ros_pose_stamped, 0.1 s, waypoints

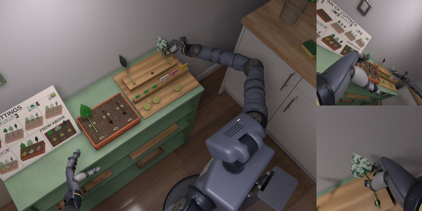R 709 -446 72, 57 60 -56, 65 -75 -14, 9, tips 15 30 124, 16 64 125, 6 44 74, -10 40 66, -22 39 59. L 516 303 255, 1 -98 -19, -100 -2 6, 96, tips 15 12 123, 21 -106 124, 4 -106 125, -13 -107 122, -28 -104 102. Base. Camera 56 451 1480, 29 -38 -88, -78 -63 2
right_pose: {position: {x: 0.7094, y: -0.4465, z: 0.0723}, orientation: {x: -0.837, y: -0.280, z: -0.415, w: 0.222}}
right_gripper: {position: 0.0092}
right_thumb: {thumb_x: 0.0153, thumb_y: 0.0296, thumb_z: 0.1241}
right_index: {index_x: 0.0156, index_y: 0.0641, index_z: 0.1252}
right_middle: {middle_x: 0.0065, middle_y: 0.0436, middle_z: 0.0738}
right_ring: {ring_x: -0.0098, ring_y: 0.0402, ring_z: 0.0661}
right_little: {little_x: -0.0217, little_y: 0.0390, little_z: 0.0592}
left_pose: {position: {x: 0.5159, y: 0.3026, z: 0.2545}, orientation: {x: 0.562, y: -0.526, z: 0.440, w: 0.461}}
left_gripper: {position: 0.0960}
left_thumb: {thumb_x: 0.0150, thumb_y: 0.0120, thumb_z: 0.1231}
left_index: {index_x: 0.0211, index_y: -0.1057, index_z: 0.1242}
left_middle: {middle_x: 0.0040, middle_y: -0.1062, middle_z: 0.1253}
left_ring: {ring_x: -0.0126, ring_y: -0.1069, ring_z: 0.1215}
left_little: {little_x: -0.0281, little_y: -0.1044, little_z: 0.1022}
base: {forward: 0.0000, left: 0.0000, turn_left: 0.000}

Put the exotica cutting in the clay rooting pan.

right_pose: {position: {x: 0.7102, y: -0.4468, z: 0.0727}, orientation: {x: -0.834, y: -0.283, z: -0.418, w: 0.224}}
right_gripper: {position: 0.0000}
right_thumb: {thumb_x: 0.0144, thumb_y: 0.0361, thumb_z: 0.1242}
right_index: {index_x: 0.0156, index_y: 0.0571, index_z: 0.1253}
right_ring: {ring_x: -0.0098, ring_y: 0.0409, ring_z: 0.0655}
right_little: {little_x: -0.0216, little_y: 0.0390, little_z: 0.0591}
left_pose: {position: {x: 0.5162, y: 0.3027, z: 0.2541}, orientation: {x: 0.562, y: -0.526, z: 0.440, w: 0.461}}
